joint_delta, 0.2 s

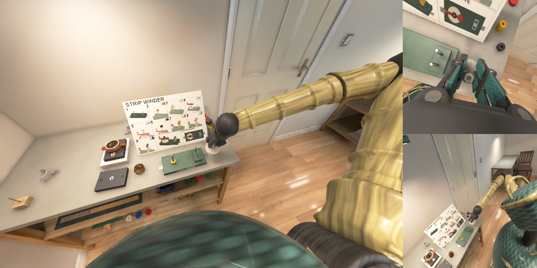R joints 124 52 50 142 63 61 84, 570 -163 111, 46 8 -89, 19 -98 1, 21. Torso joints 584. Base. Camera 130 -17 635, 69 -14 -71, -20 -98 0

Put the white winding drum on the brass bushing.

R514488514498539463415490 B500500500
